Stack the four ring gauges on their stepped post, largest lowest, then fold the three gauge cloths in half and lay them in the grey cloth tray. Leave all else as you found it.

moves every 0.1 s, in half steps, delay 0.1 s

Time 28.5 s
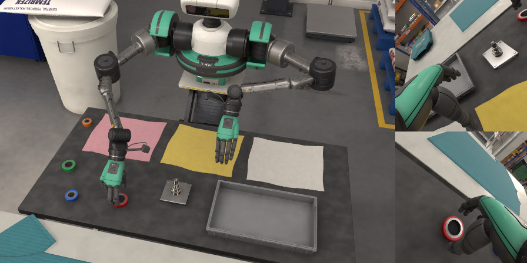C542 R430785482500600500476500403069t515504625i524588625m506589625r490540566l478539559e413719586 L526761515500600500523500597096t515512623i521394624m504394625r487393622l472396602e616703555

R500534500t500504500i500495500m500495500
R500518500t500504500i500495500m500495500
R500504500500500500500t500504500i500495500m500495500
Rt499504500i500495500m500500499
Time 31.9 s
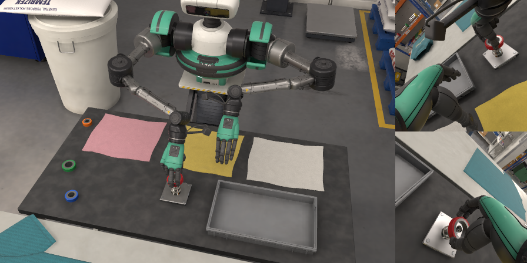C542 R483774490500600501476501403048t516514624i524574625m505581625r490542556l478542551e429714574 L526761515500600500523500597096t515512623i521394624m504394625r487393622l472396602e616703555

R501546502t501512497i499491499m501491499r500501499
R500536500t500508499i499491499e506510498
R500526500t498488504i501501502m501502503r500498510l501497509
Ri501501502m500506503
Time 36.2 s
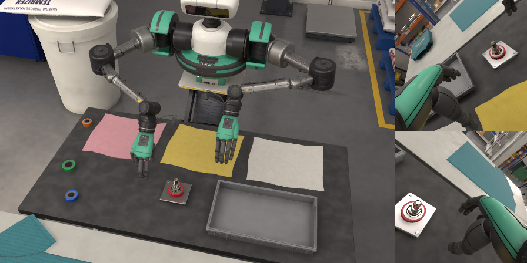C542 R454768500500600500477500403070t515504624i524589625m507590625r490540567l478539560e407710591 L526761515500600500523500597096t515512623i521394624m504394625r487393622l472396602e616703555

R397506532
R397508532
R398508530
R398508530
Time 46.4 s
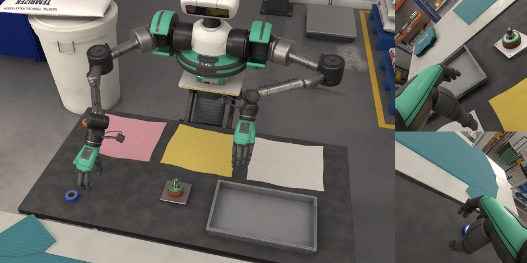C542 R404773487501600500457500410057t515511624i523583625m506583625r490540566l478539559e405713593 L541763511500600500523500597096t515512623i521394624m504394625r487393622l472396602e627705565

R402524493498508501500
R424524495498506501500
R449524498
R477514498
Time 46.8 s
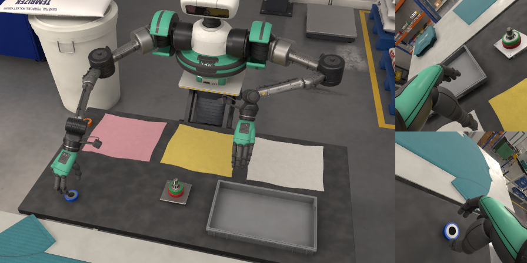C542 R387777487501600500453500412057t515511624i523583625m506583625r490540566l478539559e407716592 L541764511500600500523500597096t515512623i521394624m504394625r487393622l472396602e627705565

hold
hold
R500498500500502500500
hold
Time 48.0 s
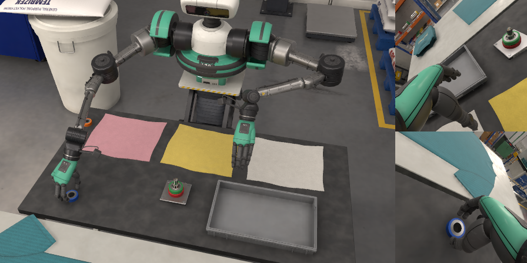C542 R384790487501600500452500412048t515516624i523578625m506578625r490540566l478539559e410721590 L541764511500600500523500597096t515512623i521394624m504394625r487393622l472396602e627705565

R500520500t500504500i500495500m500500501
Rt500499500i500495500m500501500
Rt500505499i500498499m500497499
Rt501514498i499494499m500493498r500500497l501501498
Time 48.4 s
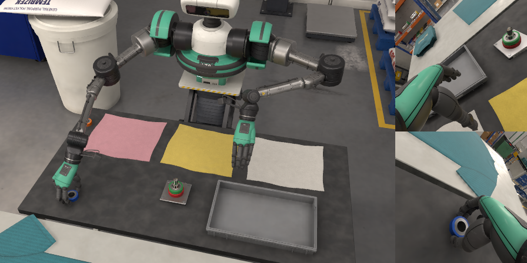C542 R384793487500600500452500412044t515517624i524574626m506577625r490540566l478539559e411723589 L541764511500600500523500597096t515512623i521394624m504394625r487393622l472396602e627705565

Rt501522495i499490498m500489497
Rr500500497l501500497
R500498500t502521495i499489498m500488497r500500497l500500498
R502478501l500500498
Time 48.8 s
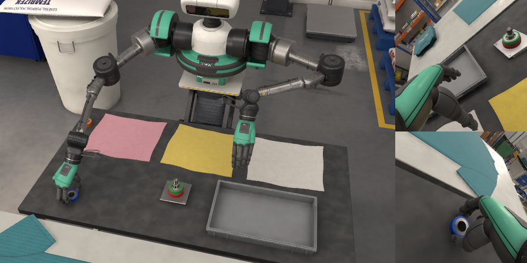C542 R384793487500600500452500412040t515520624i524574625m506576625r490540563l479540557e411723589 L541764511500600500523500597096t515512623i521394624m504394625r487393622l472396602e627705565

R509456502501498502500r500500497l500500498
R532438501501496502500l501501498e477464515
R559436504500494500500r500501497l500501498e478462517
R583450507500492500500e482472516
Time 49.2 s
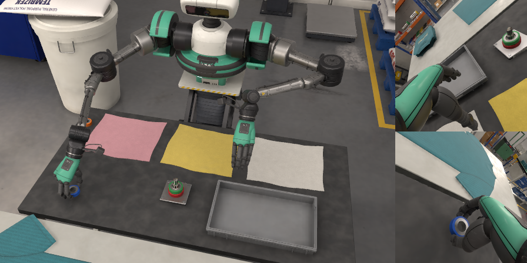C542 R389784487499600500454500411040t516519624i524573625m506575625r490540559l479540554e408719591 L541764511500600500523500597096t515512623i521394624m504394625r487393622l472396602e627705565

R595466506500492500500r500501498l500500498e490482509
R602478506502492499500e497488503
R602478506501490498500e501490496
R604478507499490498500r500501499l500501499e504490493
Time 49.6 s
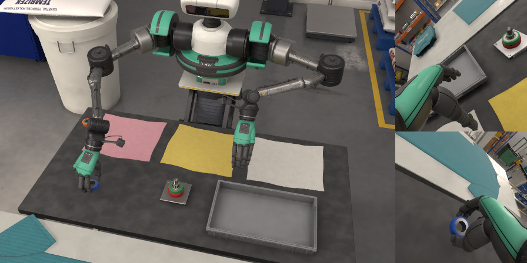C542 R409777488499600500459500409040t516519624i524573625m506575625r490541557l478541552e406715593 L541764511500600500523500597096t515512623i521394624m504394625r487393622l472396602e627705565

R604476507500490500500
R602476506500490500500
R602478506502490499500
R602480506502490499500
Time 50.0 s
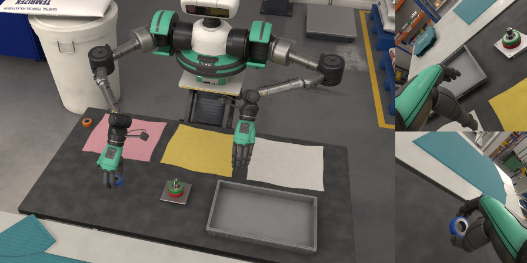C542 R427774489499600499465499406040t516519624i524573625m506575625r490542556l478542551e407713591 L541764511500600500523500597096t515512623i521394624m504394625r487393622l472396602e627705565

R604478505500490500500e523488472
R602478506500492500500e527486471
R602478506500492500500e532490468
R602482506499492498500e536494467
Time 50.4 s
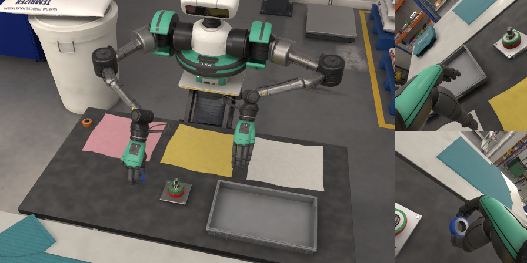C542 R451769490499600500472500404040t516519624i524573625m506575625r490542556l478542551e412712586 L541764511500600500523500597096t515512623i521394624m504394625r487393622l472396602e627705565

R602488506499492498500e540496465
R600492506
R592496507
R572498504500498500500
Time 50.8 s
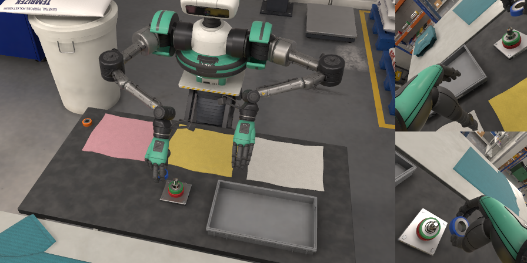C542 R473767491500600500476500403040t516519624i524573625m506575625r490542556l478542551e420711579 L541764511500600500523500597096t515512623i521394624m504394625r487393622l472396602e627705565

R551498502
R525498501
hold
hold
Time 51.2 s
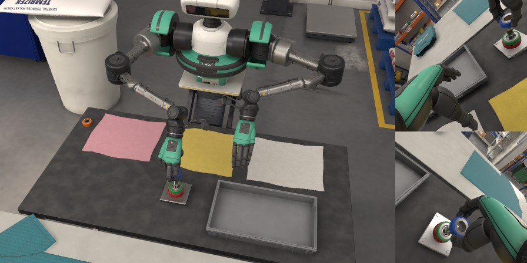C542 R482767491500600500477500403040t516519624i524573625m506575625r490542556l478542551e426712575 L541764511500600500523500597096t515512623i521394624m504394625r487393622l472396602e627705565

R499500502
R502514499
R504530499
R502542499e507512496
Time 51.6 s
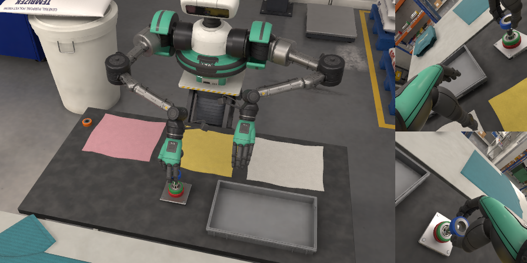C542 R482769491500600500477500403040t516519624i524573625m506575625r490542556l478542551e426712575 L541764511500600500523500597096t515512623i521394624m504394625r487393622l472396602e627705565

R501544502
R500536500
R501530502
R501524502
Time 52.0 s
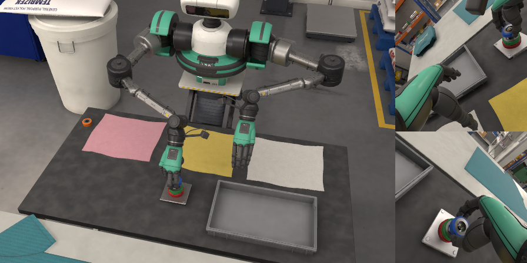C542 R482778491500600500477500403040t516519624i524573625m506575625r490542556l478542551e428715575 L541764511500600500523500597096t515512623i521394624m504394625r487393622l472396602e627705565

R501522502t500516497i499492499m500492498r500501499
R500516500t500505499i500497499m500497499r500501500
R498508501t500499500i500501500m500501500r500499500
Rt500499500m500501500r500499500
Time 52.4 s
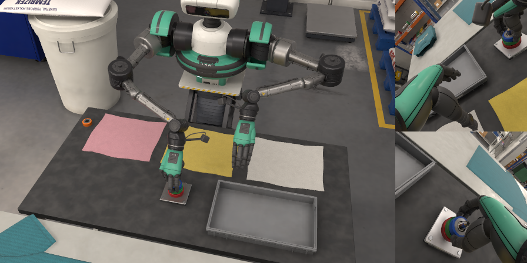C542 R482782491500600500477500403041t516518624i524573625m506576625r490543556l478542551e428718575 L541764511500600500523500597096t515512623i521394624m504394625r487393622l472396602e627705565

Rt500499500i500502500m500502500
Rt500498500i500502500m500502500
Rt499494500i500507500m500505500r500500502l500499501
Rt499493500i500507500m500505500r500500504
Rt499495500r500499503l501498505
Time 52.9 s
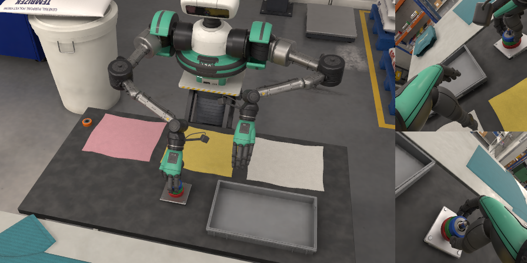C542 R482782491500600500477500403047t516516624i524576625m506579625r490542556l478542551e428718575 L541764511500600500523500597096t515512623i521394624m504394625r487393622l472396602e627705565

Rt500498500r500499506l501499504
R500494500
R500476500r499499504l500500502
R498452501t500503500i499498500m500497500r499500503l500499504
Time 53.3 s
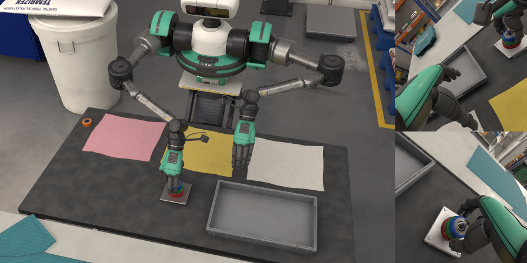C542 R482782491500600500477500403058t515510624i524583625m506583625r491541563l479540556e428718575 L541764511500600500523500597096t515512623i521394624m504394625r487393622l472396602e627705565

R492428509t500507500i499497500m500498500e483464505
R479420521t500503500i500498500r500500501e469458515
R455446544t500506500i500497500m500497500e446472535
R432482566t500499500i501500500m500499500e426488555
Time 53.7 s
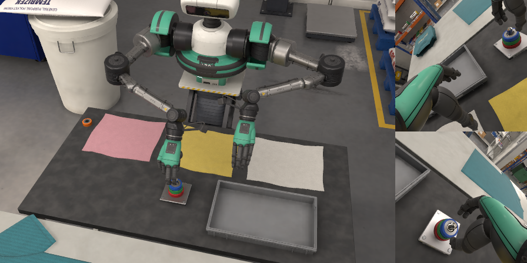C542 R480769493500600499477499403051t515515624i524580625m506581625r490540566l478539560e424712576 L541764511500600500523500597096t515512623i521394624m504394625r487393622l472396602e627705565

R420504575502500499500i500501500e418498570
R417506578i500501500e422500577
R419508578e428500583
R421508579e435498590
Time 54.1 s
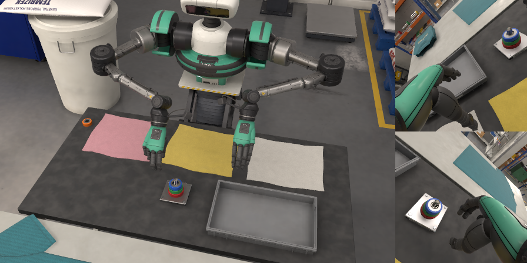C542 R465767507500600499476499403051t515514624i524580625m506580625r490540566l478539560e408710590 L541764511500600500523500597096t515512623i521394624m504394625r487393622l472396602e627705565

R421508579
R419508578
R419508578
R419506578
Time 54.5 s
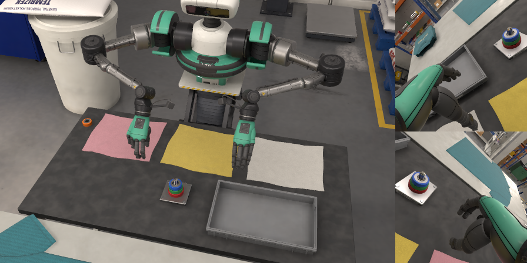C542 R448768523500600499477499403051t515514624i524580625m506580625r490540566l478539560e396710610 L541764511500600500523500597096t515512623i521394624m504394625r487393622l472396602e627705565

R420506577
R422506577502500499500
R422506575
R420506575502500499500
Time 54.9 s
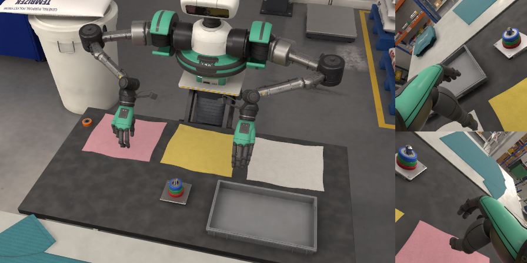C542 R433769538500600499477499403051t515514624i524580625m506580625r490540566l478539560e390710635 L541764511500600500523500597096t515512623i521394624m504394625r487393622l472396602e627705565

R420506575
R420506575
R420506575e533494605
R420506577e540494603
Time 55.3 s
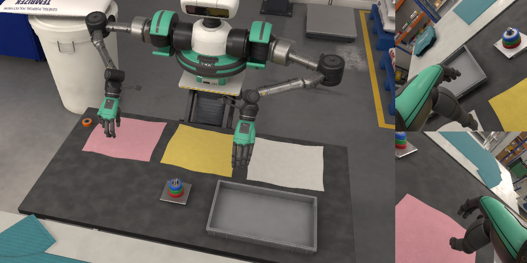C542 R417771554500600500477500403051t515514624i524580625m506580625r490540566l478539560e393707659 L541764511500600500523500597096t515512623i521394624m504394625r487393622l472396602e627705565

R420504575e545494589
R420506575e546490578
R419508574e544490566
R419508574e542484557
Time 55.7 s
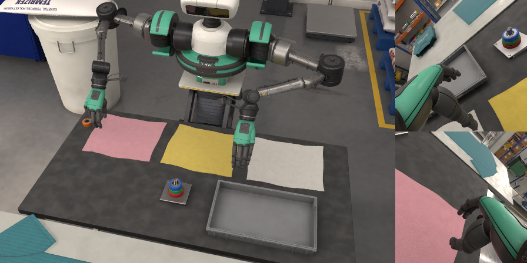C542 R398772572500600500477500403051t515514624i524580625m506580625r490540566l478539560e402706679 L541764512500600500523500597096t515512623i521394624m504394625r487393622l472396602e627705565

R422516575e538490545
R428520569e530496533
R444524552e518500518
R460522535e509502510
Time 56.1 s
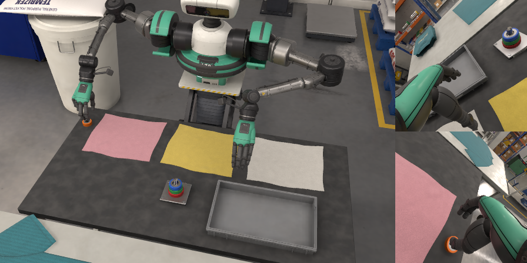C542 R382775588500600500477500403051t515514624i524580625m506580625r490540566l478539560e410704689 L541764512500600500523500597096t515512623i521394624m504394625r487393622l472396602e627705565

R480516518
hold
R501500502
hold
R500504500
